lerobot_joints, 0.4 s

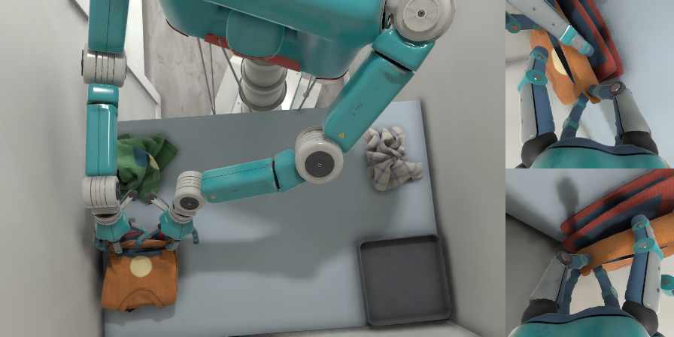R joints 36 12 -19 68 16 -62 -13, 627 -187 871, 56 12 -82, 63 58 52, 1, tips 0 -5 119, 76 0 122, 0 10 124, -25 0 124. L joints 59 -1 -68 51 17 -52 107, 581 -69 872, 65 -18 -74, -70 -53 -48, 0, tips 0 7 119, 76 0 122, 0 -6 123, -75 0 122. Torso joints 554. Base. Camera 463 119 1932, -12 -4 -99, -32 95 0
{"right_j1.pos": 35.8, "right_j2.pos": 12.2, "right_j3.pos": -19.3, "right_j4.pos": 68.1, "right_j5.pos": 16.3, "right_j6.pos": -62.4, "right_j7.pos": -13.1, "right_grip.pos": 1, "right_thumb_x.pos": 0.0, "right_thumb_y.pos": -4.9, "right_thumb_z.pos": 119.5, "right_index_x.pos": 75.7, "right_index_y.pos": 0.0, "right_index_z.pos": 121.7, "right_middle_x.pos": 0.0, "right_middle_y.pos": 9.7, "right_middle_z.pos": 124.3, "right_ring_x.pos": -25.2, "right_ring_y.pos": 0.0, "right_ring_z.pos": 123.6, "left_j1.pos": 58.7, "left_j2.pos": -1.4, "left_j3.pos": -68.3, "left_j4.pos": 50.7, "left_j5.pos": 17.2, "left_j6.pos": -52.2, "left_j7.pos": 107.1, "left_grip.pos": 0, "left_thumb_x.pos": 0.0, "left_thumb_y.pos": 6.8, "left_thumb_z.pos": 119.1, "left_index_x.pos": 75.6, "left_index_y.pos": 0.0, "left_index_z.pos": 121.9, "left_middle_x.pos": 0.0, "left_middle_y.pos": -6.3, "left_middle_z.pos": 123.3, "left_ring_x.pos": -75.4, "left_ring_y.pos": 0.0, "left_ring_z.pos": 121.8, "t1.pos": 553.5, "forward.pos": 0.0, "left.pos": 0.0, "turn_left.pos": 0.0}

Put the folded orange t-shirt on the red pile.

{"right_j1.pos": 35.8, "right_j2.pos": 12.2, "right_j3.pos": -19.3, "right_j4.pos": 68.1, "right_j5.pos": 16.3, "right_j6.pos": -62.5, "right_j7.pos": -13.0, "right_grip.pos": 21, "right_thumb_x.pos": 0.0, "right_thumb_y.pos": -21.9, "right_thumb_z.pos": 123.5, "right_index_x.pos": 75.3, "right_index_y.pos": 0.0, "right_index_z.pos": 121.8, "right_middle_x.pos": 0.0, "right_middle_y.pos": 17.1, "right_middle_z.pos": 122.5, "right_ring_x.pos": -24.4, "right_ring_y.pos": 0.0, "right_ring_z.pos": 123.8, "left_j1.pos": 58.7, "left_j2.pos": -1.4, "left_j3.pos": -68.3, "left_j4.pos": 50.7, "left_j5.pos": 17.2, "left_j6.pos": -52.3, "left_j7.pos": 107.1, "left_grip.pos": 0, "left_thumb_x.pos": 0.0, "left_thumb_y.pos": -17.8, "left_thumb_z.pos": 98.3, "left_index_x.pos": 75.5, "left_index_y.pos": 0.0, "left_index_z.pos": 122.0, "left_middle_x.pos": 0.0, "left_middle_y.pos": 34.2, "left_middle_z.pos": 76.0, "left_ring_x.pos": -75.7, "left_ring_y.pos": 0.0, "left_ring_z.pos": 121.8, "t1.pos": 553.5, "forward.pos": 0.0, "left.pos": 0.0, "turn_left.pos": 0.0}
